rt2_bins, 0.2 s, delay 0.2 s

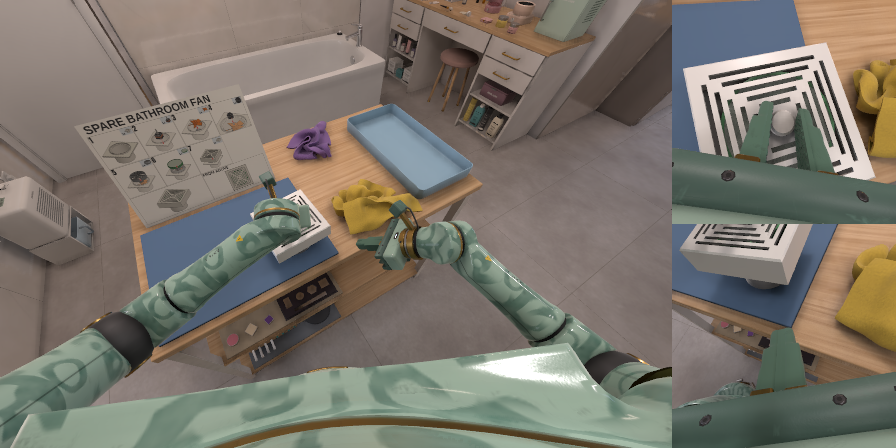R 413 -108 105, 42 66 -62, 83 -55 -2, 0. L 507 69 125, 66 2 -75, 3 -100 0, 23. Base. Camera 110 -8 636, 57 -7 -82, -11 -99 0

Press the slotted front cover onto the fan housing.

0 128 128 128 128 128 128 148 128 128 128 128 128 128 149 128 128 128
